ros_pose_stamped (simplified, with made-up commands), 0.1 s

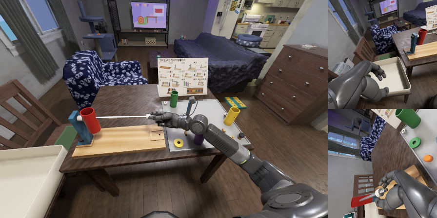R 503 -128 178, 25 97 8, 81 -15 -57, 35, tips 15 22 124, 24 72 126, 7 72 125, -10 39 65, -21 39 59. L 312 525 275, 0 -35 -94, -100 -1 0, 26, tips 15 -26 124, 24 -67 126, 6 -67 126, -10 -41 66, -21 -39 60. Base. Head -21 37. Camera 119 -30 580, 69 -29 -67, -36 -93 4
right_pose: {position: {x: 0.5027, y: -0.1285, z: 0.1785}, orientation: {x: -0.635, y: -0.236, z: -0.418, w: 0.606}}
right_gripper: {position: 0.0347}
right_thumb: {thumb_x: 0.0149, thumb_y: 0.0221, thumb_z: 0.1244}
right_index: {index_x: 0.0240, index_y: 0.0719, index_z: 0.1256}
right_middle: {middle_x: 0.0067, middle_y: 0.0717, middle_z: 0.1251}
right_ring: {ring_x: -0.0096, ring_y: 0.0394, ring_z: 0.0654}
right_little: {little_x: -0.0214, little_y: 0.0394, little_z: 0.0592}
left_pose: {position: {x: 0.3116, y: 0.5249, z: 0.2745}, orientation: {x: 0.699, y: -0.693, z: 0.125, w: 0.125}}
left_gripper: {position: 0.0258}
left_thumb: {thumb_x: 0.0149, thumb_y: -0.0264, thumb_z: 0.1244}
left_index: {index_x: 0.0239, index_y: -0.0670, index_z: 0.1256}
left_middle: {middle_x: 0.0060, middle_y: -0.0674, middle_z: 0.1256}
left_ring: {ring_x: -0.0101, ring_y: -0.0406, ring_z: 0.0664}
left_little: {little_x: -0.0211, little_y: -0.0388, little_z: 0.0599}
base: {forward: 0.0000, left: 0.0000, turn_left: 0.000}
head: {pan: -0.374, tilt: 0.641}

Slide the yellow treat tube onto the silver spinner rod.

right_pose: {position: {x: 0.4953, y: -0.1583, z: 0.1972}, orientation: {x: -0.657, y: -0.230, z: -0.408, w: 0.591}}
right_gripper: {position: 0.0623}
right_thumb: {thumb_x: 0.0149, thumb_y: 0.0065, thumb_z: 0.1244}
right_index: {index_x: 0.0240, index_y: 0.0865, index_z: 0.1256}
right_middle: {middle_x: 0.0066, middle_y: 0.0865, middle_z: 0.1251}
right_ring: {ring_x: -0.0096, ring_y: 0.0394, ring_z: 0.0657}
right_little: {little_x: -0.0207, little_y: 0.0395, little_z: 0.0594}
left_pose: {position: {x: 0.3113, y: 0.5245, z: 0.2749}, orientation: {x: 0.699, y: -0.693, z: 0.124, w: 0.125}}
left_gripper: {position: 0.0260}
left_thumb: {thumb_x: 0.0151, thumb_y: -0.0266, thumb_z: 0.1246}
left_index: {index_x: 0.0239, index_y: -0.0668, index_z: 0.1258}
left_middle: {middle_x: 0.0060, middle_y: -0.0675, middle_z: 0.1256}
left_ring: {ring_x: -0.0102, ring_y: -0.0407, ring_z: 0.0658}
left_little: {little_x: -0.0208, little_y: -0.0387, little_z: 0.0599}
